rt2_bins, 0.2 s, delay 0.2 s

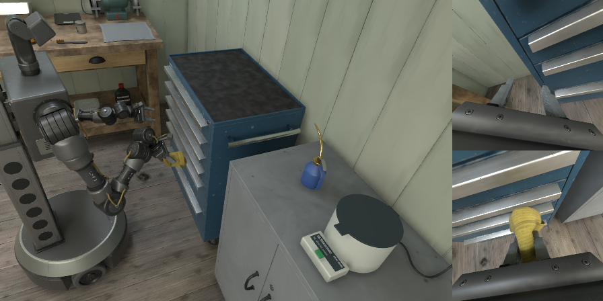R 499 -227 313, 57 -13 -81, -21 -98 0, 23. L 607 259 240, 89 7 -45, -25 -75 -61, 56. Base. Camera 9 -1251 1343, 48 60 -64, 83 -56 9

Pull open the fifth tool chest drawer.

0 128 128 128 128 128 128 219 127 113 116 164 106 106 124 128 128 128
